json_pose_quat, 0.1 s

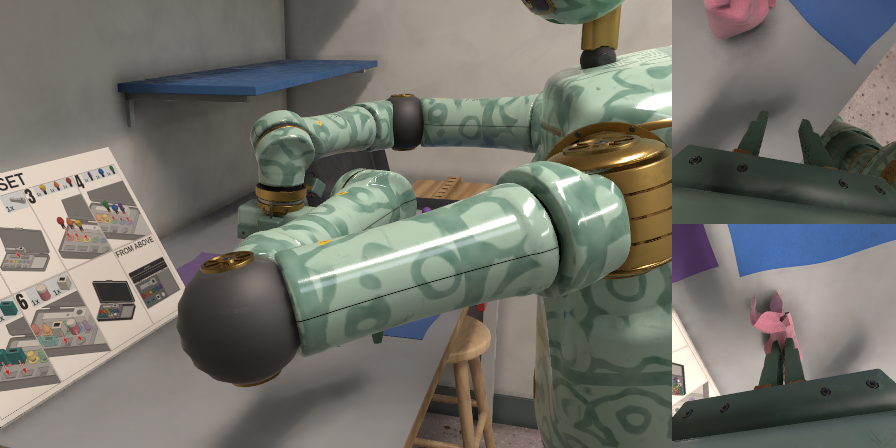R 525 -46 97, 6 -1 -100, -100 0 -6, 4. L 378 55 88, 20 -38 -90, -88 -47 0, 42. Base. Camera 135 863 469, 30 -91 -27, -95 -31 -1
{"right": {"position": [0.525, -0.046, 0.097], "rotation": [0.019, -0.706, 0.708, -0.023], "gripper": 0.004}, "left": {"position": [0.378, 0.055, 0.088], "rotation": [0.114, 0.835, -0.503, 0.191], "gripper": 0.042}, "base": [0.000, 0.000, 0.000]}

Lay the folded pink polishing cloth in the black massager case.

{"right": {"gripper": 0.000}}
